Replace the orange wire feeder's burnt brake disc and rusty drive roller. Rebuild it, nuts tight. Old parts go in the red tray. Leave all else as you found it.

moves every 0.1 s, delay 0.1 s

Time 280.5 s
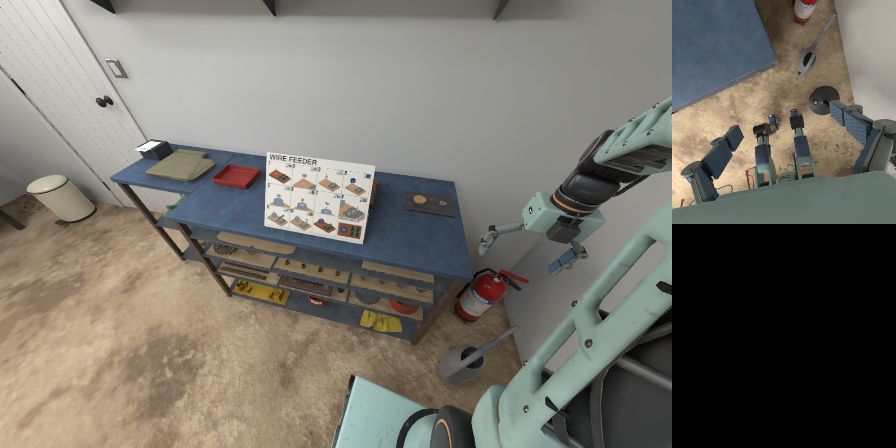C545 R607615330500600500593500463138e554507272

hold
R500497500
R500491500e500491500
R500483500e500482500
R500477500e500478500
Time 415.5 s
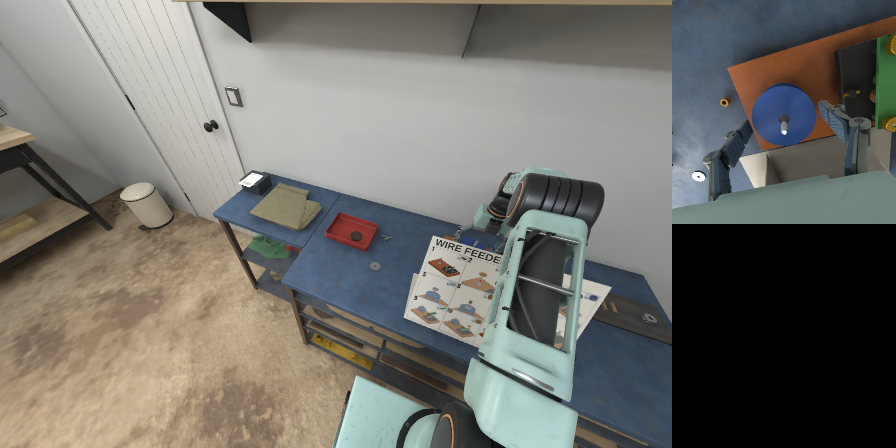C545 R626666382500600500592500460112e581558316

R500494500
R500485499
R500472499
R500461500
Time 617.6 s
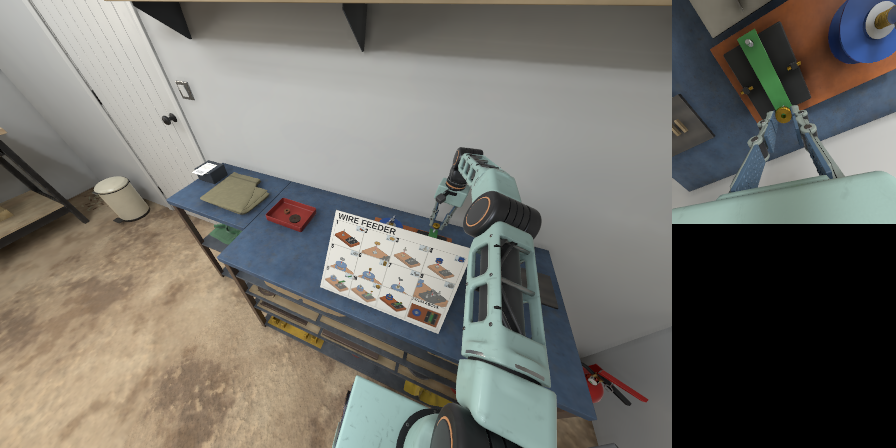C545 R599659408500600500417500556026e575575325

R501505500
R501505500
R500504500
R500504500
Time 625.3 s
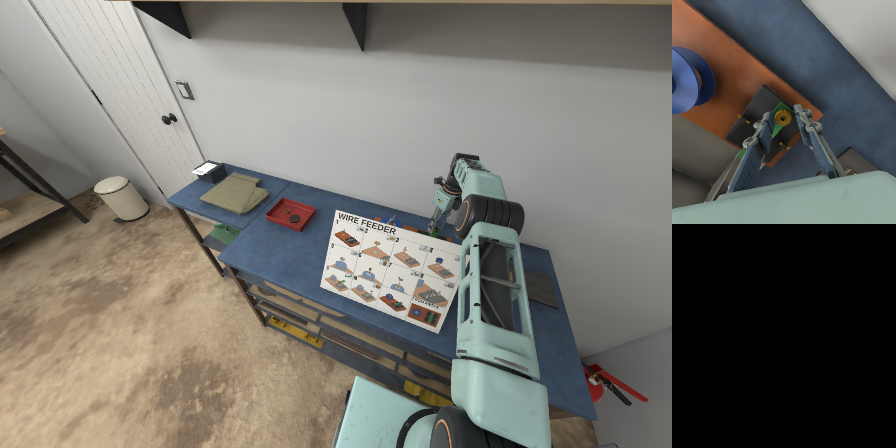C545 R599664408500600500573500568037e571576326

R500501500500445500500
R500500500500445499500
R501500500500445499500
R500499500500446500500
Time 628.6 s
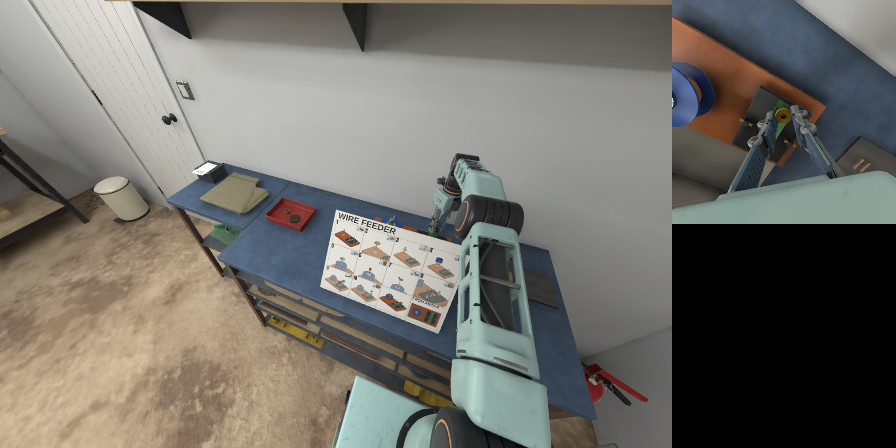C545 R599665407500600499596500527026e570576327

R500500504501555500500
R501500504501554500500
R501500504501555499500
R501500503501554499500
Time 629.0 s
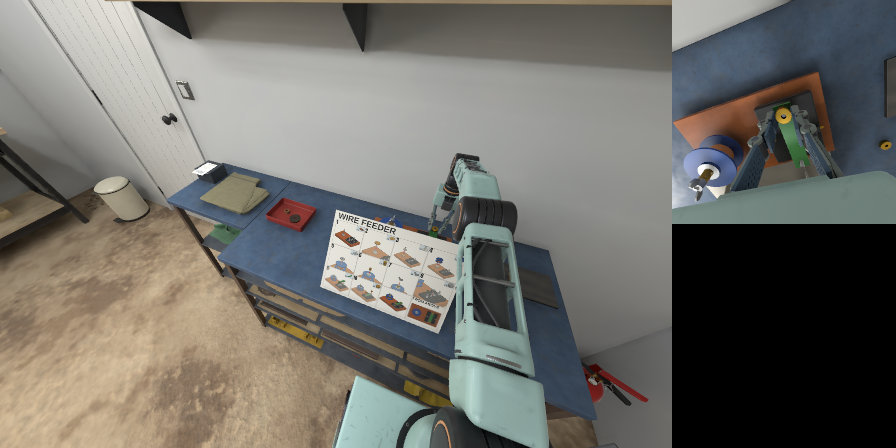C545 R599665407500600499578499438026e569578328

R501500503501555499500
R502500503501556499500
R502500503501554499500
R502500502501554499500
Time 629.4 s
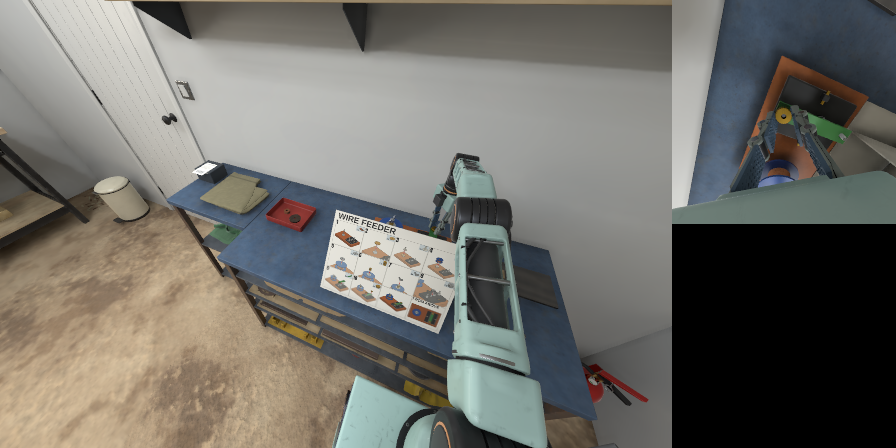C545 R599665408499600499516499401026e568578328

R502500502501555499500
R502500501500555499500
R501500501500555499500
R501500501500555499500
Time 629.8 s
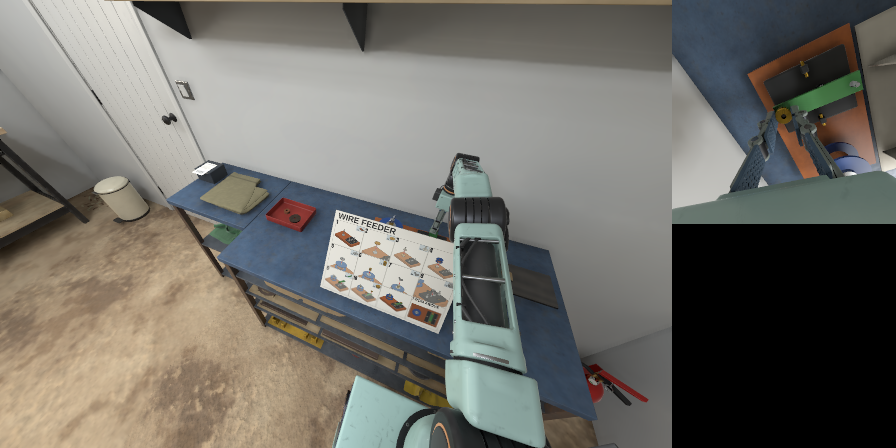C545 R599665408499600499438499422026e566578328

R501500501500555499500
R501500500500548499500
R500500500500534500500
R500500500500519500500
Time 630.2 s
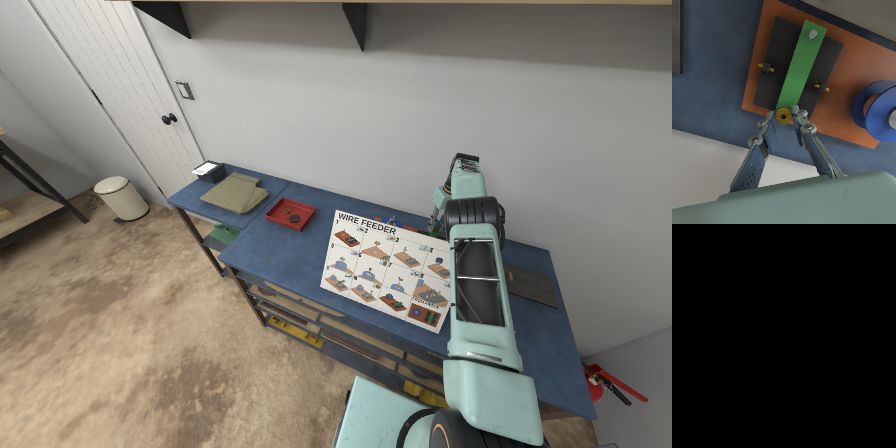C545 R599665408500600500401500489026e565578329

R500500500500507499500
hold
R500500500500500500500
hold
hold
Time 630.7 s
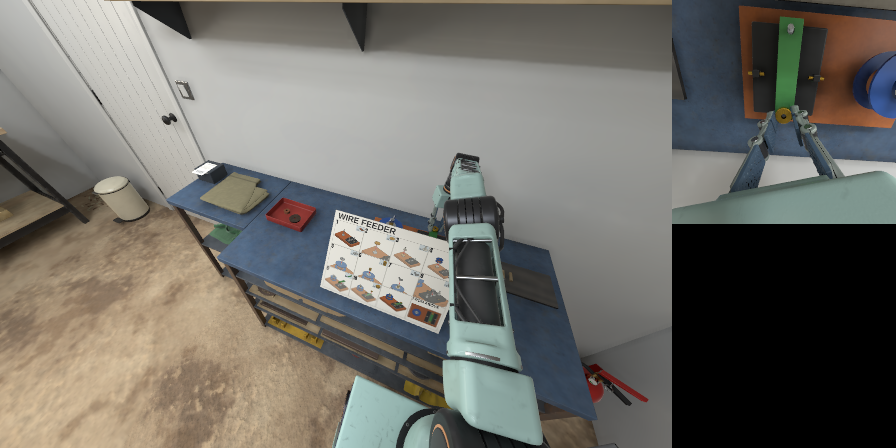C545 R599665408500600500400500506026e565578329

R499500500500500500511
hold
R500500500
hold
R500500500500495500500
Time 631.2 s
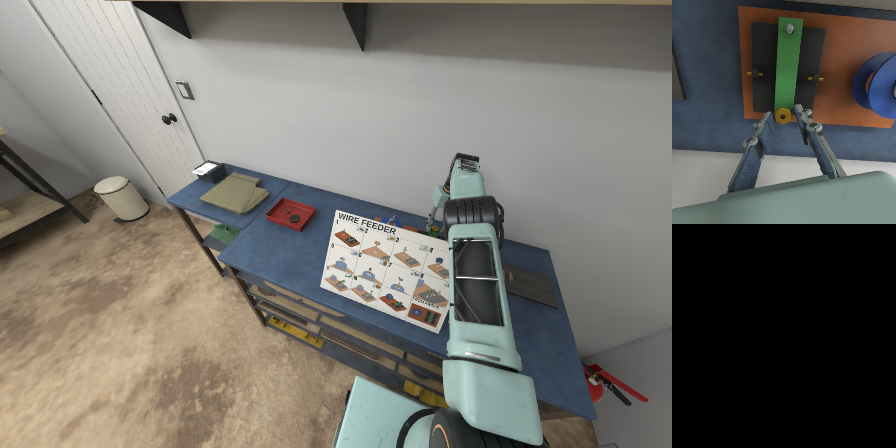C545 R599665408500600500400500507037e565578329

R500500500500487500500
R500500500500473500500
R501500500500458499500
R500500500500448500500
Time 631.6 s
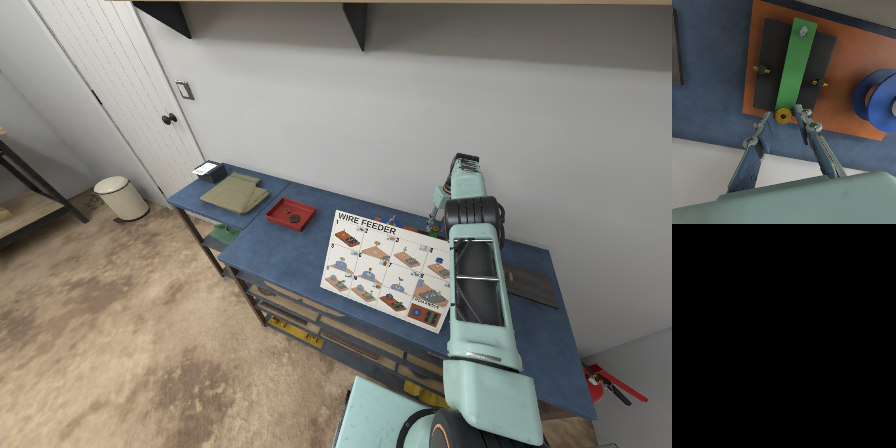C545 R599665408500600500403500476037e565578329

R500500500500446500500
R501500500500446500500
R500500500500446500500e500499499
R500500500500445500500
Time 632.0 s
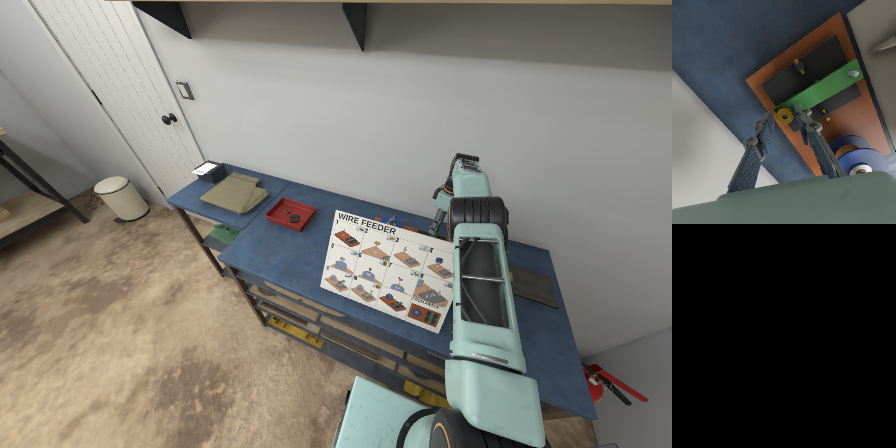C545 R599665408500600500443500418037e566577328

R500500500500446500500
R500499500500446500500
R500499500500445499500
R500500500500444499500
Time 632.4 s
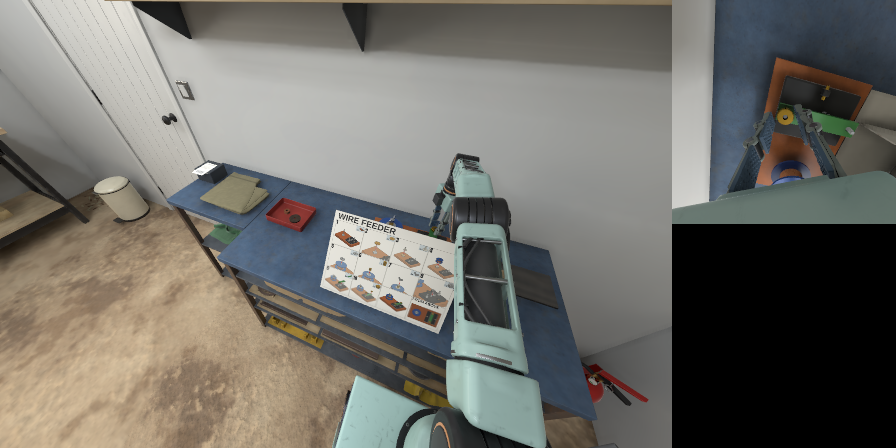C545 R599665408500600500532500405037e567577328

R500500500500444500500
R500500500499445500500
R500500499499446500500
R500501500500446500500
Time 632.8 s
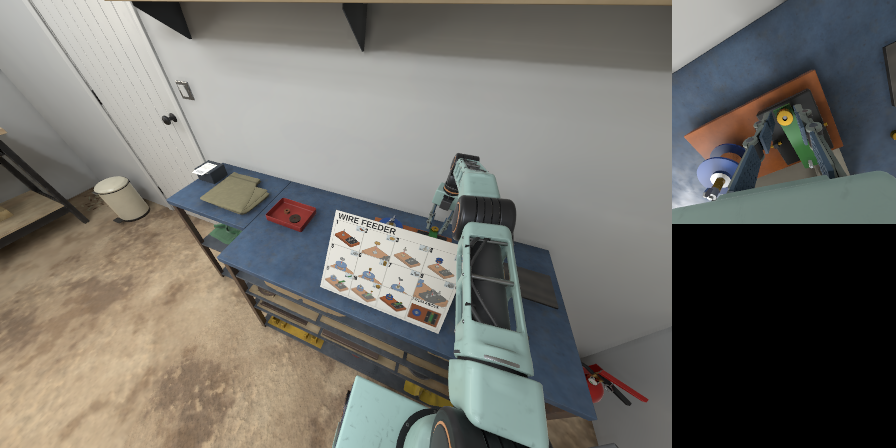C545 R599665408500600500588500452037e568577328

R501500500500445500500
R500500500500446499500
R500500500500445500500
R500499500500446500500
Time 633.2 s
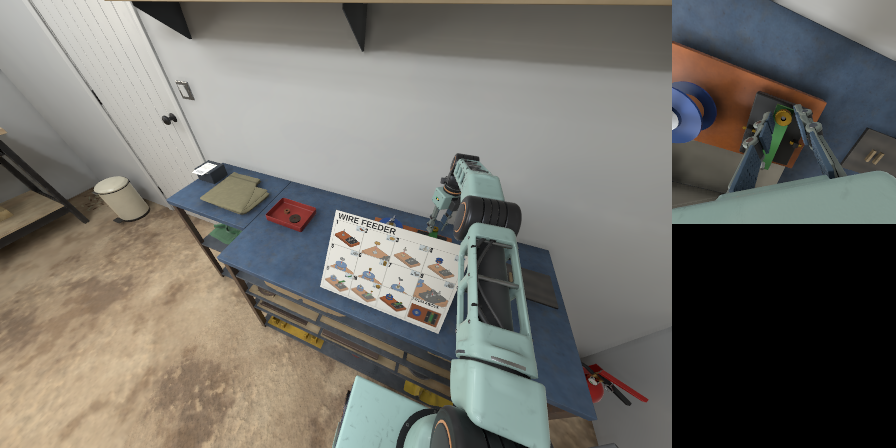C545 R599665408500600500595500533037e570577327

R501500500500445500500
R500500500500445500500
R500501500500445499500
R500500500500444499500
